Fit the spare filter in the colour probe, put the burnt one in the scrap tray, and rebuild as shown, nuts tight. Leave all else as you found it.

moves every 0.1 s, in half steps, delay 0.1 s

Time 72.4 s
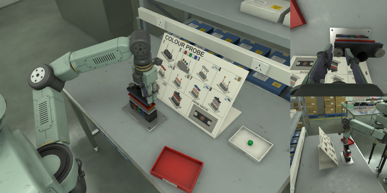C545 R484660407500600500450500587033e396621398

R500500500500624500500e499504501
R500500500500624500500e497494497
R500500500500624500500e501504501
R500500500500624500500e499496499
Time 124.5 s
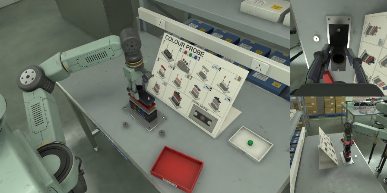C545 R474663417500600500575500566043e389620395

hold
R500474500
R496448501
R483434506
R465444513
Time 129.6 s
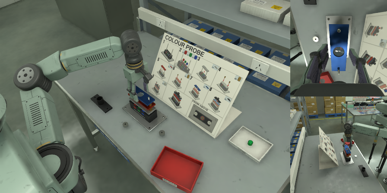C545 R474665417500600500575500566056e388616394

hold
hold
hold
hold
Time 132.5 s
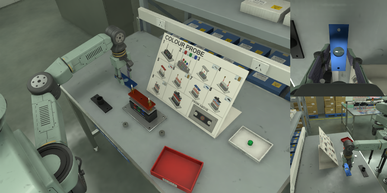C545 R453688463500600500575501566043e389633399

R500552500
R500528500
R501512499501500499512
R501502499
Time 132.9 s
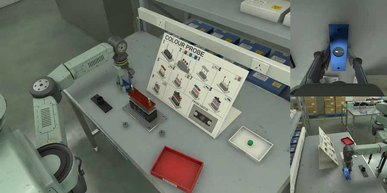C545 R453695463500600500575500566044e388637399

R500500500500500500500
hold
hold
hold
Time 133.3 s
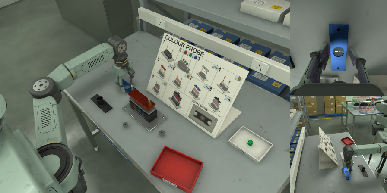C545 R453695463500600500575500566055e388637399

R500472497
R501440496500500500472
R506410489
R513402479
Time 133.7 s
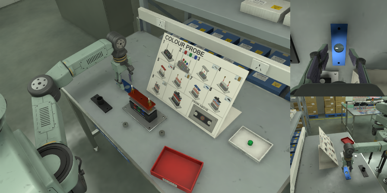C545 R453685462500600500575500566050e389632399

R522398466
R526404453
R532414442
R536426432
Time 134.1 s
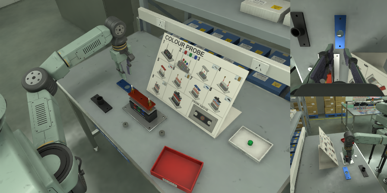C545 R458665453500600501575500566027e390622396

R544438420
R546452416
R551462410
R551474408
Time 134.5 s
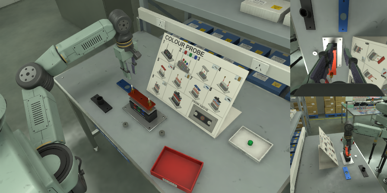C545 R466655438500600501575499566028e390616394

R554488405
R553502406
R553518409
R549536413e517494503
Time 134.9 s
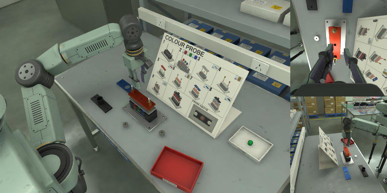C545 R479654416500600501575500566028e393611393

R535556439
R519568466
R508566486
R501552496
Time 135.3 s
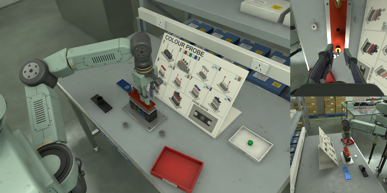C545 R484666407500600500575500566028e395614395

R500528500
R500510500
R500502500
hold
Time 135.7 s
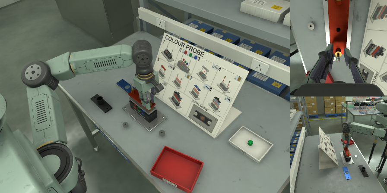C545 R484670407500600500575500566028e394616396

R500500500500500500482
hold
R500502500
hold
hold
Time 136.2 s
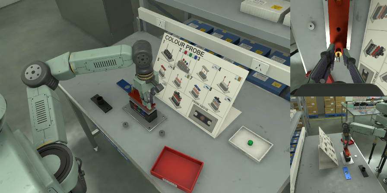C545 R484670407500600500575500566014e394616396

hold
hold
hold
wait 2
R500472500
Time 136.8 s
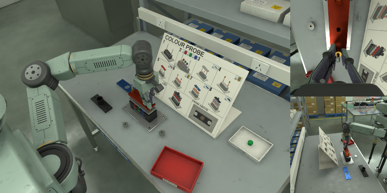C545 R484670407500600500575500566013e394616396

R500444500
R500422500
R497424494
R490438479
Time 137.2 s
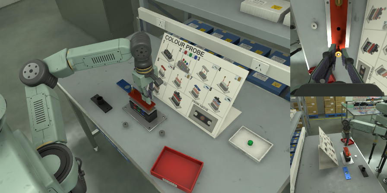C545 R484658407500600500575500566013e395610393

R481464459e484496493
R471508438e470528505
R465548427
R467578431
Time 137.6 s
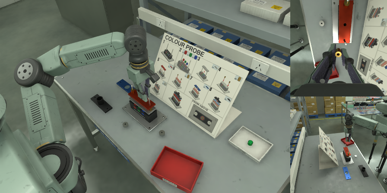C545 R479654397500600501575499566013e390613393

R471594435
R477602449
R483604461
R487604473
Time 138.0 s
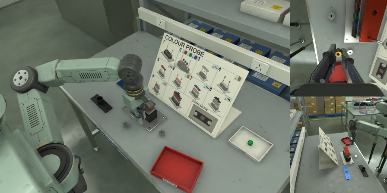C545 R474674385500600501575500566013e384621393

R493600485
R496580493
R499554499
R500530500
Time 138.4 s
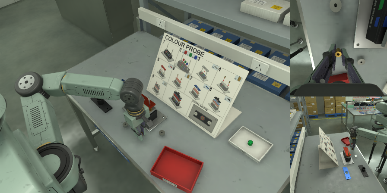C545 R472693382500600500575500566013e383628395

R500512500500500500514
hold
hold
hold
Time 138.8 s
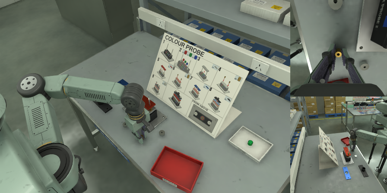C545 R472695382500600500575500566022e383629396

hold
hold
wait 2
R499470504
R499438513
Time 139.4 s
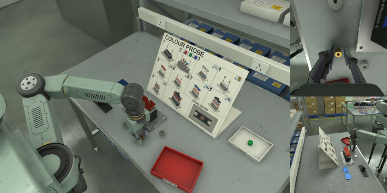C545 R472695382500600500575500566027e383628395

R496416530
R493408550
R491406567
R488410575
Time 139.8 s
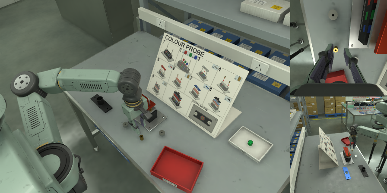C545 R471677390500600500575500566027e381621392

R488416578
R488422584
R487428591
R484440596
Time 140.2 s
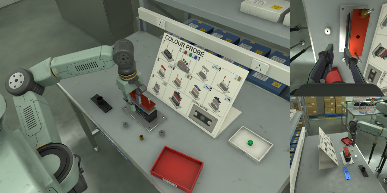C545 R469660406500600499575500566027e382617391

R485468595
R485500589
R491544567
R495574540
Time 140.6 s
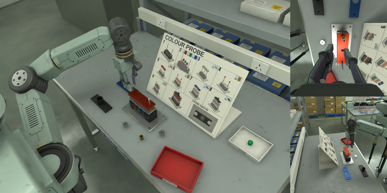C545 R466655425500600499575500566027e385619393

R499576516
R499556504
R499530501
R500514500
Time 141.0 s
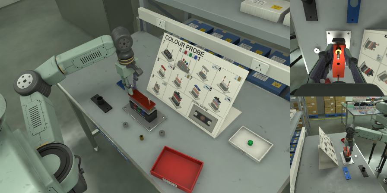C545 R465669428500600500575500566027e383625395

hold
hold
R500500500500500500482
hold
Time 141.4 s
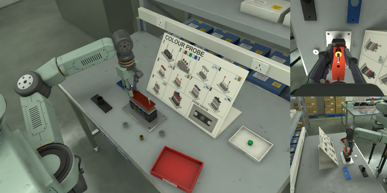C545 R465670428500600500575500566027e383625395

hold
hold
hold
hold
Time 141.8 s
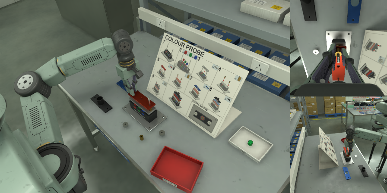C545 R465670428500600500575500566014e383625395

hold
hold
R500472500
R500444500
R499424499
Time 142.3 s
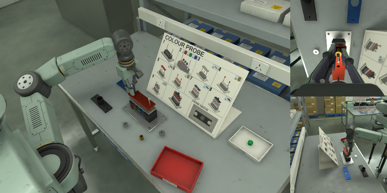C545 R465666428500600500575500566013e384623394

R494424497
R477438492500500500500
R457464486
R435508481
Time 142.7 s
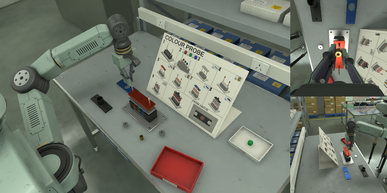C545 R462653427500600500575500566013e382617391

R422548477
R422580477e419538460
R433592479e429516453
R449598484e443518461
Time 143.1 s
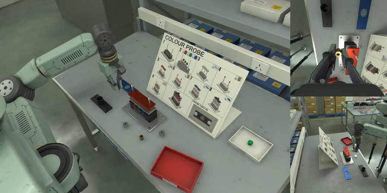C545 R447663422500600500575499566013e366623383

R457604486
R473606490
R486600494
R494580497
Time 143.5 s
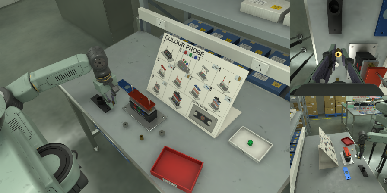C545 R440685420500600500575500566013e359632379

R499556499
R500528500
R500512500500500500514
R500502500
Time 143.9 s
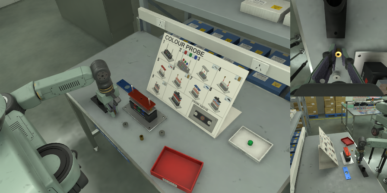C545 R439695420500600500575500566014e358636380

hold
hold
hold
hold
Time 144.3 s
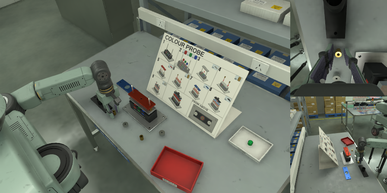C545 R439695420500600500575500566027e358636380

R500470500
R500440500500500500528
R503412500
R508400500
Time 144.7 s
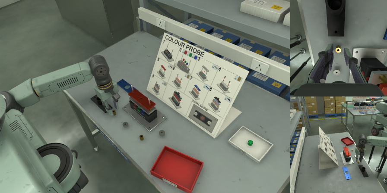C545 R439685420500600500575500566033e359630379

R518392498
R528398497
R544404498
R561414498
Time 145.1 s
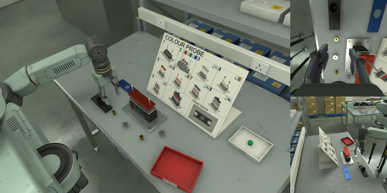C545 R445663419500600500575500566055e365620381

R581436495
R596460493
R602500493
R596534493
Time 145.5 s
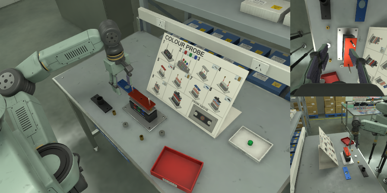C545 R464655418500600500575500566055e381613388

R569562495
R547576495
R521570498
R507552499
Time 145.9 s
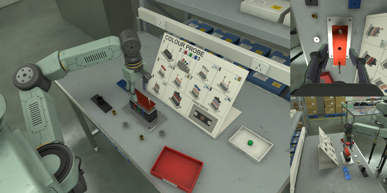C545 R474668417499600500575501566055e388617394

R500528500
hold
hold
R500500500
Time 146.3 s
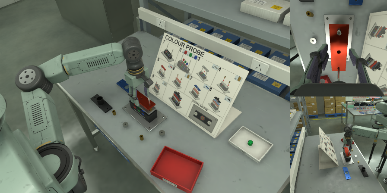C545 R474672417500600500575500566056e387619395

R500500500500500500483
R500502500
hold
hold
hold
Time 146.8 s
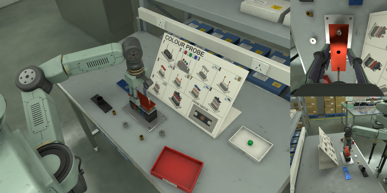C545 R474672417500600500575500566044e387619395

hold
R500500500500500500494
hold
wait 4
R500474500
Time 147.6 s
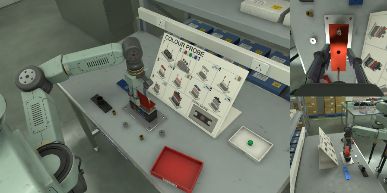C545 R474672417500600500575500566043e387619395

R500448500
R500428500e507462487
R500424500
R504430499
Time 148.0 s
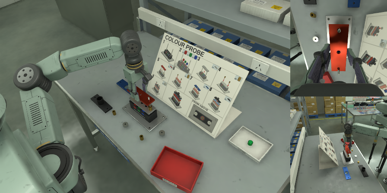C545 R474661417500600500575500566043e389613392

R510436493
R534448477
R560456458
R580474444e568498519
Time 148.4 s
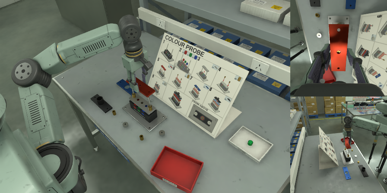C545 R479649414500600500575500566043e396607392

R586492438e572508523
R586514441
R581532443
R573554448
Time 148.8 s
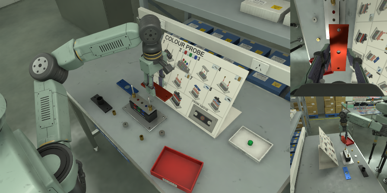C545 R497648402499600500575501566043e411608396

R565572454
R553588463
R541598473
R528602480500500497500
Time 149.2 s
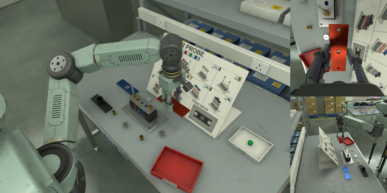C545 R509664393499600500575501566043e421614399

R520606486
R511602491
R506594494
R501572499
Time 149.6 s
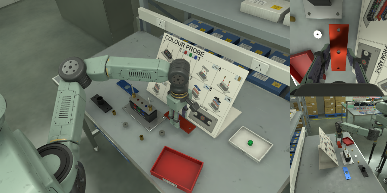C545 R513686390500600500575500566043e424623402

R500550500
R500528500
R500512500500500500512
hold
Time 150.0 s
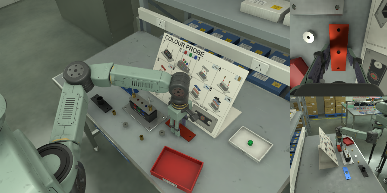C545 R513695390500600500575500566043e424626403

hold
hold
hold
hold
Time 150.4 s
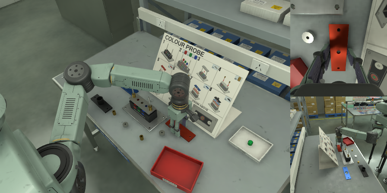C545 R513695390500600500575500566051e424626403

hold
hold
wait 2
R497472500
R493444504500500500472
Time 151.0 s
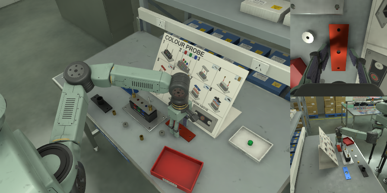C545 R513695390500600500575500566056e424625403

R480420512
R468410519
R459408524
R452410529
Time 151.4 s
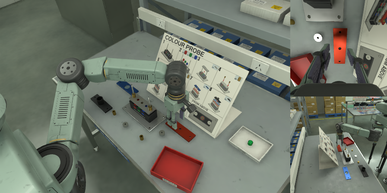C545 R509678393500600500575500566038e417617401

R445418530
R441420535
R435426537
R432436540
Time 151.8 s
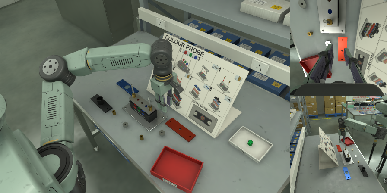C545 R497661399501600500575499566028e406612397

R437462536
R447492532
R466536520
R485570510
